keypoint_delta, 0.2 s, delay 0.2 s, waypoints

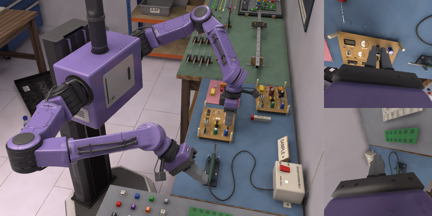R 116 795 706, 74 64 -18, -63 77 15, 0. L 261 888 1094, 0 100 0, -23 0 -97, 14. Base. Camera 1748, -1 60 80, 100 1 0

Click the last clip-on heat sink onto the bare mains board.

R500500500499499500500499500 L500506501504499514497499487
